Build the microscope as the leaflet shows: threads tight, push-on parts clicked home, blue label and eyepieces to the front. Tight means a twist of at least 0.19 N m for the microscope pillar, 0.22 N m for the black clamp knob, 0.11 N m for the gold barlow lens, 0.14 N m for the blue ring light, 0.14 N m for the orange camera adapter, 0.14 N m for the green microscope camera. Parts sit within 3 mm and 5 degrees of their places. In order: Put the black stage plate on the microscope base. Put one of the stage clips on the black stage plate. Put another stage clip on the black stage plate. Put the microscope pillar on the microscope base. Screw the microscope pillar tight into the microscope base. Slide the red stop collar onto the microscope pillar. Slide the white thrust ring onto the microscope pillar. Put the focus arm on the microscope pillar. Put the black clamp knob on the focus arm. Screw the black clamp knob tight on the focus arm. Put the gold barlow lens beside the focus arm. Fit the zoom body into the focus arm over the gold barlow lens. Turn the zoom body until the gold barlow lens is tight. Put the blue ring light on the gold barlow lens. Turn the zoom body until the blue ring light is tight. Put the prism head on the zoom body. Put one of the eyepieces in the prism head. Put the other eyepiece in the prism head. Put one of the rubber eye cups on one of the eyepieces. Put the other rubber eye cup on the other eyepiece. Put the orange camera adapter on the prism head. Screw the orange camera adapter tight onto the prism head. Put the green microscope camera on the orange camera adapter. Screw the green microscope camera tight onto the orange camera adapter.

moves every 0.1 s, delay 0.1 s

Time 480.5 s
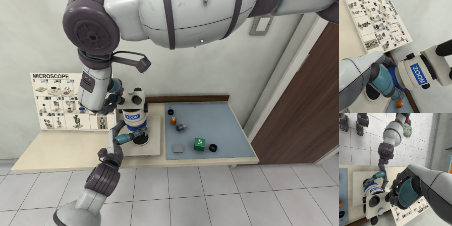C543 R453573342500570571438556445022t523535653i534578654m509578654e576499325 L460622359569502573572484433085t520488656i534386657m509379655e399651202 E497543

R500507508
R500507508
R500505505
hold
hold
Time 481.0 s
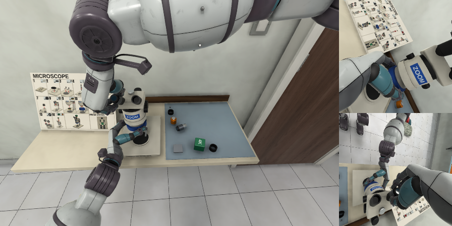C543 R452576344500570571438556445022t523535653i534578654m509578654e576501325 L460622359569502573572484433085t520488656i534386657m509379655e398651202 E497543

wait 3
Rt500509498i499496499m500496499
Rt500499500i500499500m500499500
Ri500501500m500501500
hold
Rt500500499i500501500m500501500
Rt500499500i500501500m500501500
Rt500495500i500506500m500506500
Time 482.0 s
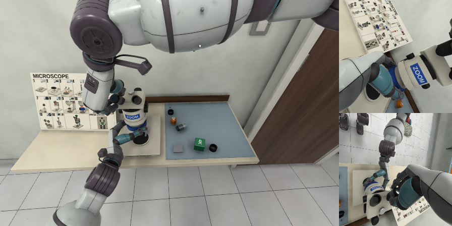C543 R452576345500570571438556445026t523533653i535580654m509580654e576502325 L460622359569502573572484432085t520488656i534386657m509379655e398651202 E497543

Rt499494500i499509500m500509500
Rt499496500i499506500m500507500
Rt499500500m500502500
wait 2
R500494494
R500485484e500486495
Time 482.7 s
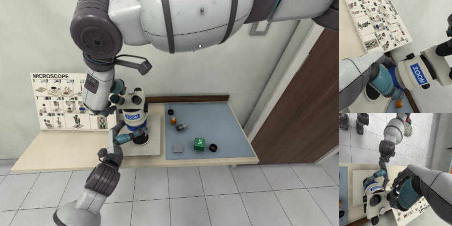C543 R453576345500570571438556445038t522529653i534588654m509587654e576502325 L460622359569502573572484432085t520488656i534386657m509379655e398651202 E497543

R500483483
R500489490
hold
R500500501 L500500500
hold
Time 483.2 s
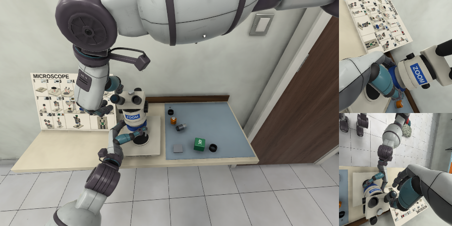C543 R453571339500570571438556445038t522529653i534588654m509587654e576497324 L460622360569502573572484432085t520488656i534386657m509379655e399651202 E497543

hold
hold
Rt499496501i499506502m499496498
Rt499483503i496520503m498480484
Rt500470501i493528501m498468461
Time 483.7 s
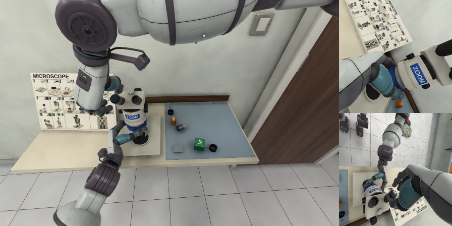C543 R453571339500570571438556445041t521526654i533592656m509584652e576497324 L460622359569502573572484433085t520488656i534386657m509379655e399651202 E497543

Rt501468499i493529498m500477454
Rt501474496i493522495m501490464
Rt500486497i494512496m501498478
Ri497505498
Rm500500495
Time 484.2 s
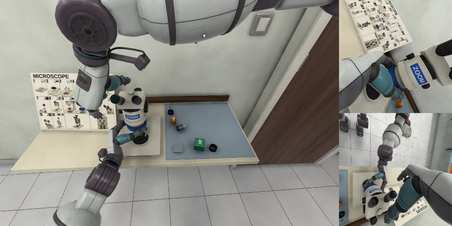C543 R453571339500570571438556445084t521487652i522628653m508555596e576497324 L460622359569502573572484433085t520488656i534386657m509379655e398651202 E497543

hold
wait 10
R513492496496506503500t500503501i499490502
R525484493492513506500t500506501i499486502
R531480493491516508500t500509501i500485501e537498488
R531482495491515507500t500510500i500489500e537496486
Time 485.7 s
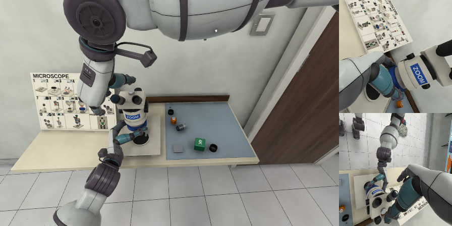C543 R458567338504574567431550448077t521489653i521620654m508555593e583497322 L461622359569502573572483432085t520489656i534386657m509379655e399651202 E497543

R530484499492515507500t500510500i500490500e537500486
R530487503491516507500t500510500i500490500e536506487
R531491509491516507500t500511500i500489500e535509487
R531494514491515507500t500511500i500489500e534511487
R530497517491515507500t500511500i500489500e532512487
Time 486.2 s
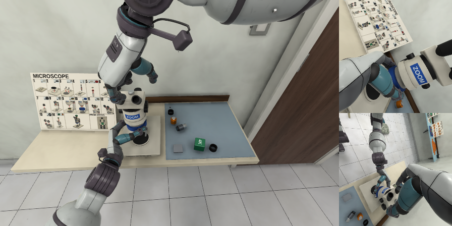C543 R475560337510585552412532465052t521506653i521602655m508555593e602498315 L460622359569502573572484432085t520488656i534386657m509379655e398651202 E497543

R530499519491516507500t500511500i501490500e531514487
R528503520492516507500t500511500i500495500e527515488
R525508520492515507500t500510500i500496500e524515489
R522514520491515507500t500499500i500498500
R519516519492516507500t500503500i501491499m500500498
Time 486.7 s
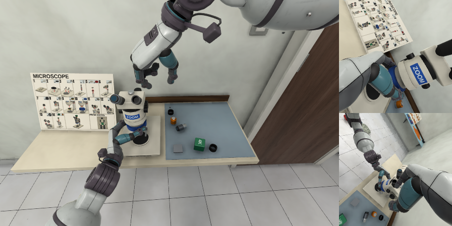C543 R490561347511593534402516488029t521523653i522590655m508555593e618506308 L460622360569502573572484432085t520488656i534386657m509379655e398651202 E497543

R517520518492516507500t500501500i500499500m501500500
R515524517492515507500t500505500
R514527517492515507500t500502500i500501500m500500501e513516494
R512529517492515507500t501507499i501493499m500500498
R511531516492516508500t500502500i500501500m499500500
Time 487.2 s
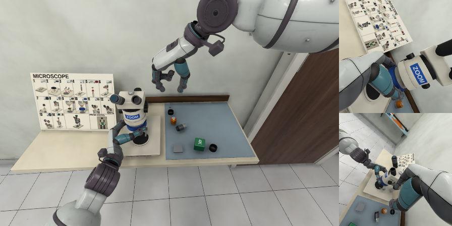C543 R499573355506599515401503516024t521526653i522587655m509555593e627516305 L460622359569502573572484433085t520488656i534386657m509379655e398651202 E497543

R510533516492516508500t500501500
R510533516492515507500m500500501e509518496
R510533515492515507500e507515497
R509533515493516507500
R510534515493516507500
